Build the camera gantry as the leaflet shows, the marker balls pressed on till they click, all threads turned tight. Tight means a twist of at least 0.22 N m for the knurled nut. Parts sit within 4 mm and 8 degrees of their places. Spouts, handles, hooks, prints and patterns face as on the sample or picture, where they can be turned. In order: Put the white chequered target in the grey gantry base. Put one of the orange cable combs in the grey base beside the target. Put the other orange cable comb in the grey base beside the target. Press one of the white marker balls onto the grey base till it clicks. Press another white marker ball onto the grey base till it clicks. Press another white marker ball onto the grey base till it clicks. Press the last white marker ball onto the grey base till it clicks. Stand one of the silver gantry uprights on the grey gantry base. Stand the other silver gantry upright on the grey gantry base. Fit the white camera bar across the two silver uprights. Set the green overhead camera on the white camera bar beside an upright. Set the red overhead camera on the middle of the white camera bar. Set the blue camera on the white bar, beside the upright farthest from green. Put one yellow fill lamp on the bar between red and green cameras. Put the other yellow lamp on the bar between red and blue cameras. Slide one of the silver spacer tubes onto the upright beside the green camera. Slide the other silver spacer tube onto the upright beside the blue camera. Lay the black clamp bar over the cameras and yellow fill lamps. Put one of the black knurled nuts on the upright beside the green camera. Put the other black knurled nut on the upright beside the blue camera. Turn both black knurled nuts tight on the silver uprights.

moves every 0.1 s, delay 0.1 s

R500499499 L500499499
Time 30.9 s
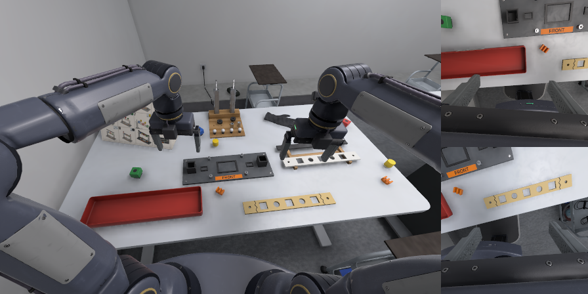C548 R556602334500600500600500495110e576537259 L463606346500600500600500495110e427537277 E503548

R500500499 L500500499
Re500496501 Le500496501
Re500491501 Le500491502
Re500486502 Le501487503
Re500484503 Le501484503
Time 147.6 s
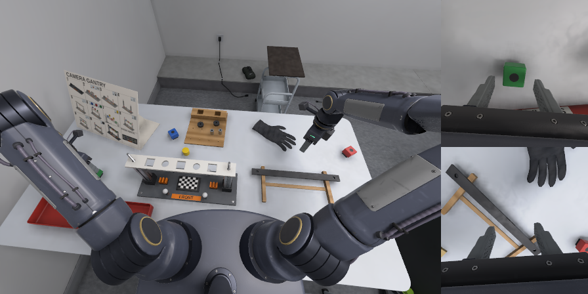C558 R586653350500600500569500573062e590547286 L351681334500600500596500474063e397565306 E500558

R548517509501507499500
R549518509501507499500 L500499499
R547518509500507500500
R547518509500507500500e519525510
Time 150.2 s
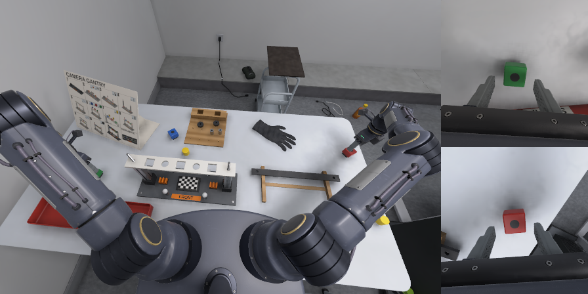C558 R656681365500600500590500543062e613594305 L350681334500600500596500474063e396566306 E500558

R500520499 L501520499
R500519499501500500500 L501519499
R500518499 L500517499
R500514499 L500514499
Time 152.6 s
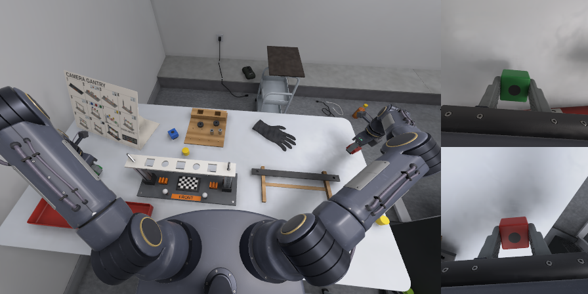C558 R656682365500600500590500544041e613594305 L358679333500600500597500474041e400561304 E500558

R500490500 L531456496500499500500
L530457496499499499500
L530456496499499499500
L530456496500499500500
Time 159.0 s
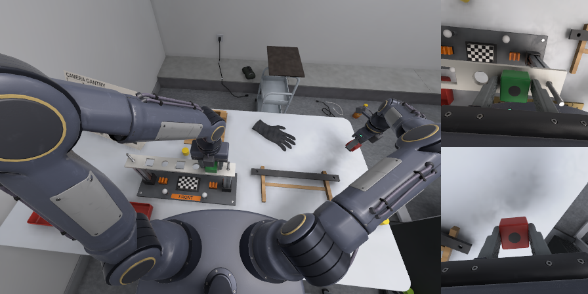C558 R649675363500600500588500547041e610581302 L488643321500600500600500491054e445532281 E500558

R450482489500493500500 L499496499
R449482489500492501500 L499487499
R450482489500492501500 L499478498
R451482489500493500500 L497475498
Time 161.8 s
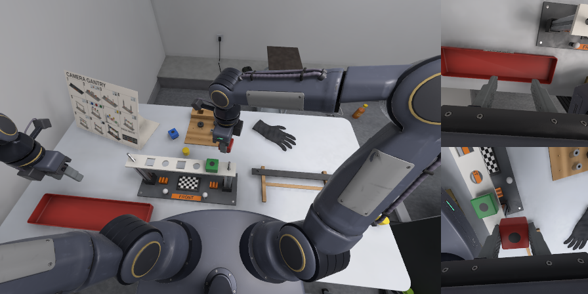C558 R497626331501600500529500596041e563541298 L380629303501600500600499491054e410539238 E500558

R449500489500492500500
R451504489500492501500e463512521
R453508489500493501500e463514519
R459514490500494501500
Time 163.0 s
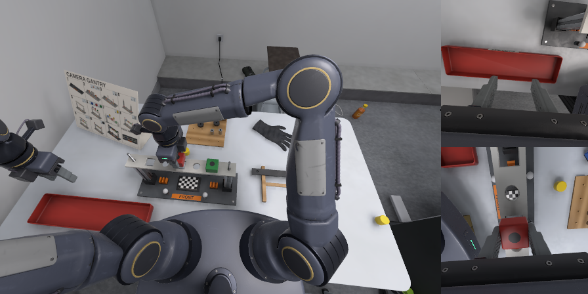C558 R459637323500600500509500600041e532552313 L377629302500600500600500491054e411539239 E500558

hold
R502499499 L502499499
R503499499
R503499499
L502499499
hold
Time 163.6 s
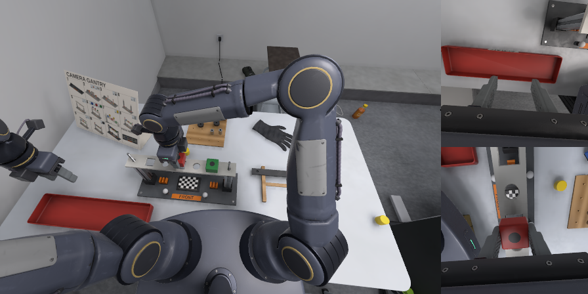C558 R460637323500600500509500600041e533552313 L377629302500600500600500491054e411539239 E500558

hold
R501500499
R501503499
R501505499500501500500
R501505499
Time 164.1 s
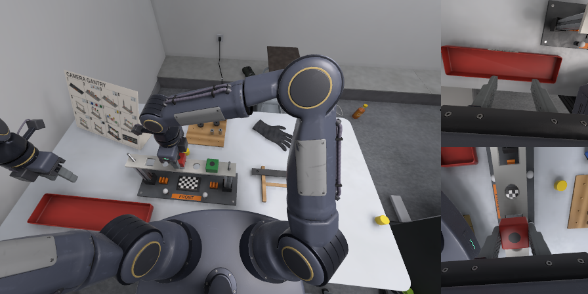C558 R460638323500600500509500600041e532552313 L377629303500600500600500491054e411539239 E500558

R501505499
R501505499
R501504499
R501504499
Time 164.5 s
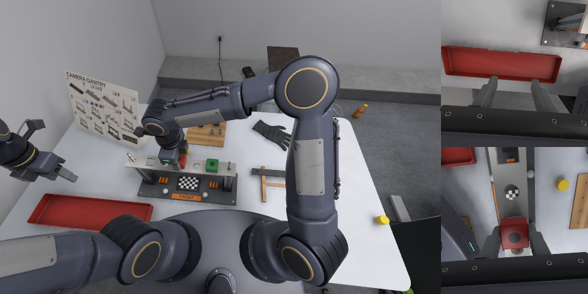C558 R460640323500600500510500600041e532553314 L377629303500600500600500491054e411539239 E500558

R501505499
R501505499
R501505499
R501505499
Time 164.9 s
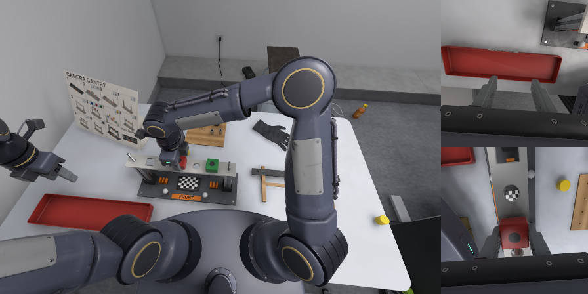C558 R460642323500600500510500600041e531553314 L377629303500600500600500491054e411539239 E500558

hold
R501504499 L501499499
hold
R501499499
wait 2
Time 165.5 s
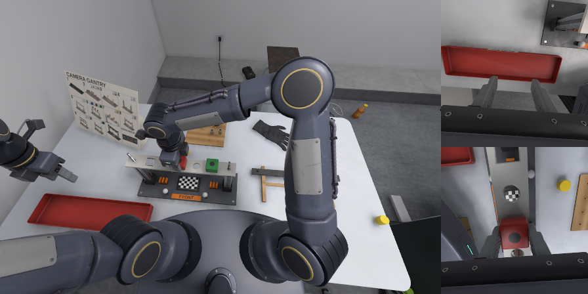C558 R460643323500600500510500600041e531553315 L377629302500600500600500491054e411539239 E500558

hold
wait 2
R501500499500500501513
R501501499
hold
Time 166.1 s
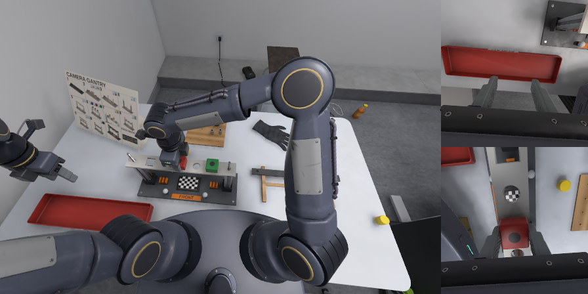C558 R460643323500600500510500600041e531553315 L377628302500600500600500491054e411539239 E500558

L502500501500500500508
R501499499 L507501508500502500500
R501496499 L513503518500505500500
R502486500 L520506529500508500500
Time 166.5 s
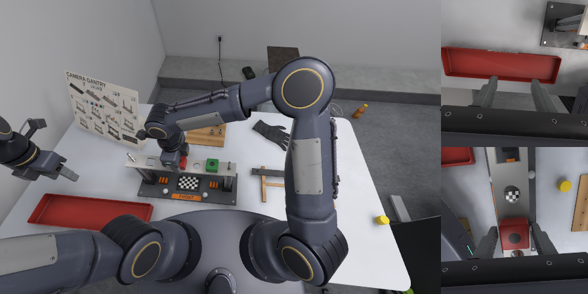C558 R460644323500600500510500600054e531553315 L378629304500600500600500490054e411538241 E500558

R502476500 L526507537500511500500
R504473499 L528507540501511500500
R509475498 L527508540501511500500
R523481498500501500500 L528509541501511500500
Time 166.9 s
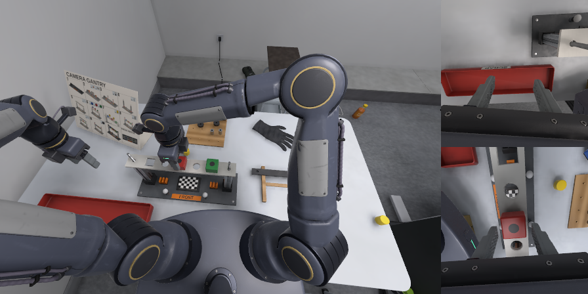C558 R460636323499600500510500600054e534551312 L388632319500600499597500476062e419534259 E500558

R537489498500502500500 L528509541501511500500
R548491497500502500500 L528509541501512500500
R552491497500502500500 L527510540500512500500
R554491497500502500500 L527515540500511500500
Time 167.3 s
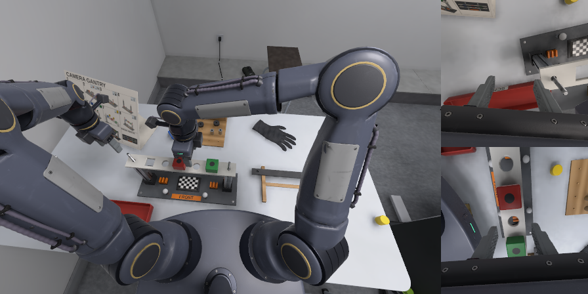C558 R474629322499600500512500599054e547545306 L399637337500600500592500460062e429534279 E500558

R554492498500502499500 L526520538501510500500
R553494498500502499500 L524524534501509500500
R554496497500502500500 L522528533501509500500
R555500496500502500500 L522531533501509500500e513523539
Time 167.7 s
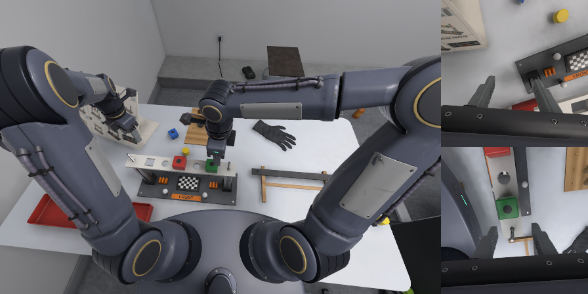C558 R497626322499600500515500599054e565539293 L410645354500600499584500446062e435540297 E500558

R554504495500502499500 L522532533501509500500
R551510494500502499500 L521531532501509500500
R551514493500502500500 L521531532501509500500
R552515492500502500500 L521532532500509500500
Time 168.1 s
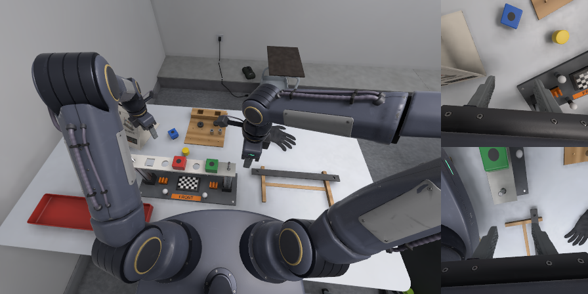C558 R517627321499600500517500598054e575536275 L418658367500600500577500436062e439550313 E500558

R552515492 L521532532500509500500
R551515492500502499500 L520530531501508500500
R551515492 L518528528501507500500
R551516491500502499500 L515522522501506500500
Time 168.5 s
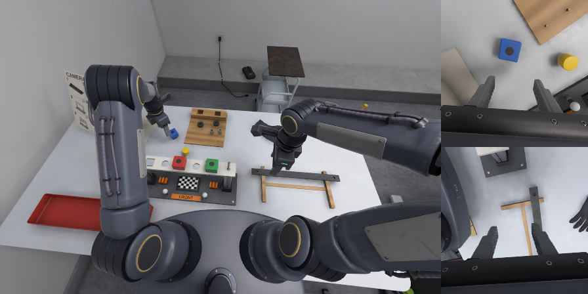C558 R543635318499600500521500598054e576534260 L428674383500600499567500425062e443564325 E500558

R550516491500502499500 L509514514501504500500
R551516490500502499500 L505506507
R550516488500502500500
R548516486500502500500
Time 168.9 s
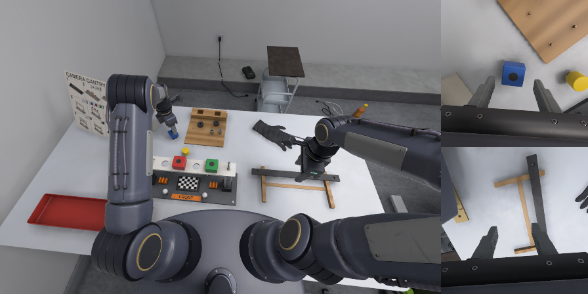C558 R565643314499600500524500597054e574534254 L433681391500600500562500421062e445573331 E500558

R547517484500502499500
R548518483500502499500
R548519482500502499500
R546518482500502499500
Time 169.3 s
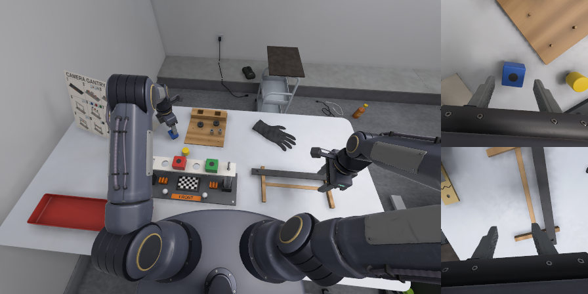C558 R586650308499600500527500596054e575534256 L433681391500600500562500421062e445573331 E500558

R547518482500502499500
R548518483500502499500 L499499499500501500500
R547519483500502499500
R547519484500502500500e527515513
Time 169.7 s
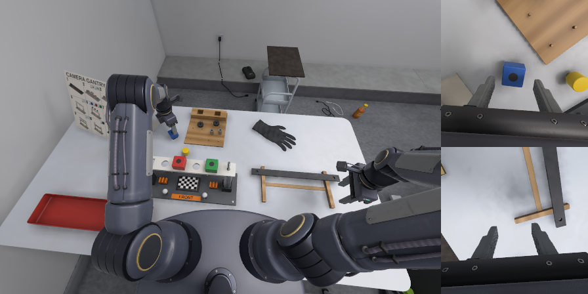C558 R607659300499600500530500595054e581536263 L433681391500600500561500421062e444573331 E500558

R547520484500502500500
R546520484500502499500
R547520485500502499500
R546520486500503499500
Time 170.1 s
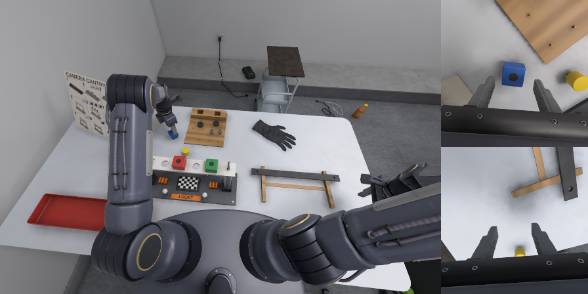C558 R627668294499600500533500595054e593544268 L433680391500600500561500421062e444573331 E500558

R546521486
R545520486500502499500
R542518486500502500500
R531513489500502500500
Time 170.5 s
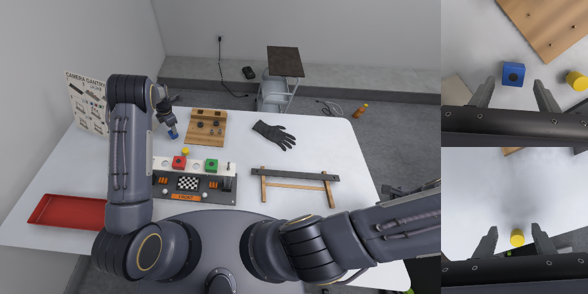C558 R648677288499600500536500593054e606555270 L433680391500600500561500421062e444573331 E500558

R521509493
R510504497 L499500500
hold
hold
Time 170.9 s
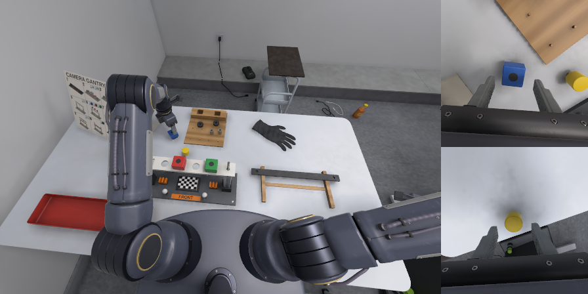C558 R658682285499600500538501593054e612562269 L433681391500600500561500421062e444573331 E500558

R499499499
hold
hold
R498499499 L498499499
R497498499
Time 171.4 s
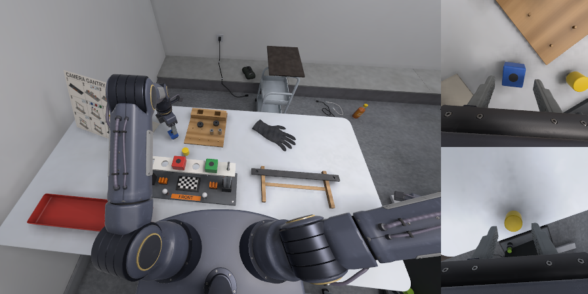C558 R658682285499600500538500593054e612562269 L433681391500600500561500421062e444573331 E500558

L498500499
R499499500
hold
hold
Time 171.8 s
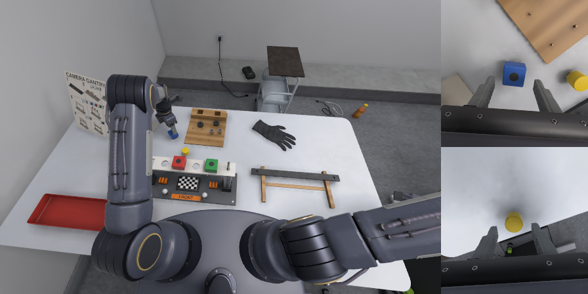C558 R658682285499600500538500593054e612562269 L432681391500600500561500421062e444573331 E500558

R500509499 L499507499
R500520498500500499500 L499514499500501500500
R499524498 L499519500500502499500
R499520499 L499520500500502499500e501514507
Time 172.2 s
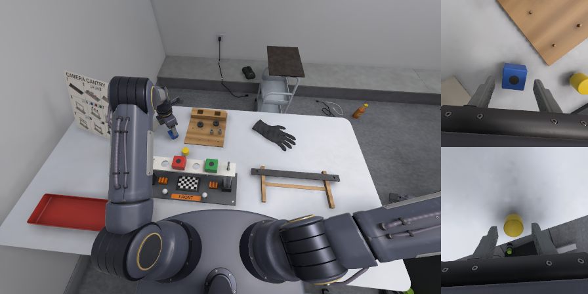C558 R658688285500600500538500593054e614565270 L432685391500600500560500420062e444575332 E500558

R499511499 L499518499500502500500
L499513499
L498508499
L499502499
